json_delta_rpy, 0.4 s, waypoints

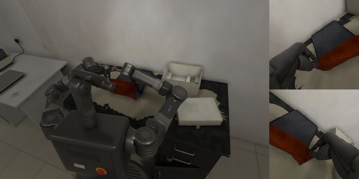R 543 -54 168, 3 4 -100, 99 -14 2, 0, tips 15 38 126, 16 53 126, 6 44 69, -10 41 61, -21 40 55. L 572 149 170, 2 -6 -100, -99 14 -3, 0, tips 15 -37 126, 17 -53 126, 6 -44 69, -10 -42 61, -22 -40 55. Base. Camera -209 -303 870, 68 23 -70, 22 -97 -10

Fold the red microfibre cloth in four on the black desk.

{"right": {"position": {"x": -53.1, "y": 8.2, "z": -57.4}, "rotation": {"roll": 0.1, "pitch": 0.5, "yaw": 0.1}, "thumb": {"thumb_x": 0.1, "thumb_y": 10.2, "thumb_z": -2.9}, "index": {"index_x": 1.2, "index_y": -7.8, "index_z": -2.3}, "middle": {"middle_x": 0.0, "middle_y": 0.0, "middle_z": -0.1}, "ring": {"ring_x": -0.2, "ring_y": 0.1, "ring_z": -0.1}, "little": {"little_x": 0.4, "little_y": 0.0, "little_z": -0.1}}, "left": {"position": {"x": -52.7, "y": 8.7, "z": -57.1}, "rotation": {"roll": 0.0, "pitch": 0.4, "yaw": -0.1}, "thumb": {"thumb_x": 1.1, "thumb_y": -10.2, "thumb_z": -2.9}, "index": {"index_x": 1.1, "index_y": 7.0, "index_z": -2.4}, "middle": {"middle_x": 0.0, "middle_y": 0.0, "middle_z": -0.1}, "ring": {"ring_x": 0.0, "ring_y": -0.1, "ring_z": -0.2}, "little": {"little_x": 0.3, "little_y": 0.0, "little_z": 0.0}}}
